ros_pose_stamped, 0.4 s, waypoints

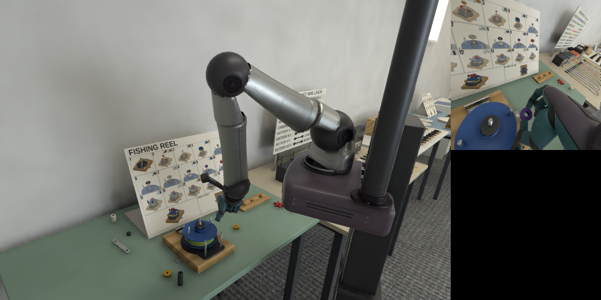R 381 8 129, 29 5 -96, 16 -99 0, 12, tips 17 28 106, 17 65 108, 6 45 63, -10 43 56, -22 42 51. Base. Camera 17 857 732, 36 -86 -35, -91 -41 6
pose: {position: {x: 0.3809, y: 0.0080, z: 0.1288}, orientation: {x: -0.986, y: -0.079, z: -0.148, w: 0.013}}
gripper: {position: 0.0124}
thumb: {thumb_x: 0.0173, thumb_y: 0.0277, thumb_z: 0.1064}
index: {index_x: 0.0175, index_y: 0.0650, index_z: 0.1081}
middle: {middle_x: 0.0064, middle_y: 0.0451, middle_z: 0.0628}
ring: {ring_x: -0.0101, ring_y: 0.0430, ring_z: 0.0557}
little: {little_x: -0.0221, little_y: 0.0417, little_z: 0.0507}
base: {forward: 0.0000, left: 0.0000, turn_left: 0.000}

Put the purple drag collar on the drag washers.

pose: {position: {x: 0.4311, y: 0.0514, z: 0.1478}, orientation: {x: -0.980, y: -0.135, z: -0.148, w: 0.021}}
gripper: {position: 0.0000}
thumb: {thumb_x: 0.0171, thumb_y: 0.0313, thumb_z: 0.1043}
index: {index_x: 0.0188, index_y: 0.0575, index_z: 0.1053}
middle: {middle_x: 0.0064, middle_y: 0.0444, middle_z: 0.0626}
ring: {ring_x: -0.0104, ring_y: 0.0423, ring_z: 0.0560}
little: {little_x: -0.0215, little_y: 0.0413, little_z: 0.0510}
base: {forward: 0.0002, left: 0.0000, turn_left: 0.000}
